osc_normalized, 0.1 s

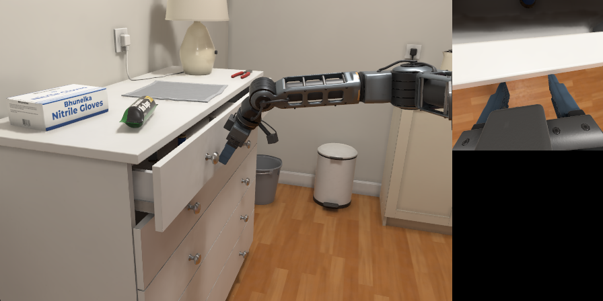R 939 -383 823, 49 -22 -85, 0 -97 25, 66. Camera 615 682 1227, 28 -90 -34, -95 -30 2

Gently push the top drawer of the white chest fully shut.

[0.050, -0.005, 0.006, 0.000, 0.000, 0.000, -0.40]
